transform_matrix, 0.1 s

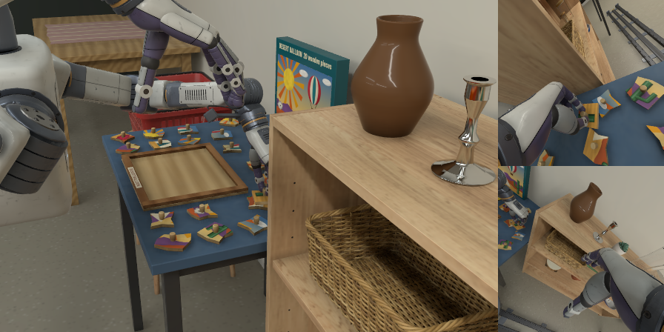R 278 -333 419, 0 0 -100, 100 0 0, 96, tips 15 -12 123, 21 106 124, 4 106 125, -13 107 122, -28 104 102. L 546 21 73, 1 0 -100, -26 97 0, 1, tips 15 -34 124, 16 -57 126, 7 -44 66, -10 -40 58, -21 -40 53. Camera 108 -967 624, 34 84 -42, 93 -37 0
right matrix: -0.001 1.000 0.000 0.278 1.000 0.001 0.003 -0.333 0.003 0.000 -1.000 0.419; gripper: 0.096; thumb: 0.015 -0.012 0.123; index: 0.021 0.106 0.124; middle: 0.004 0.106 0.125; ring: -0.013 0.107 0.122; little: -0.028 0.104 0.102
left matrix: -0.965 -0.261 0.005 0.546 -0.261 0.965 0.000 0.021 -0.005 -0.001 -1.000 0.073; gripper: 0.001; thumb: 0.015 -0.034 0.124; index: 0.016 -0.057 0.126; middle: 0.007 -0.044 0.066; ring: -0.010 -0.040 0.058; little: -0.021 -0.040 0.053

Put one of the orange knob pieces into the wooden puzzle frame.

right matrix: 0.000 1.000 0.000 0.278 1.000 0.000 0.001 -0.332 0.001 0.000 -1.000 0.419
left matrix: -0.958 -0.286 -0.004 0.494 -0.286 0.958 -0.001 0.067 0.004 0.000 -1.000 0.076; gripper: 0.000; thumb: 0.015 -0.043 0.121; index: 0.017 -0.049 0.122; middle: 0.007 -0.044 0.063; ring: -0.010 -0.041 0.057; little: -0.021 -0.041 0.052
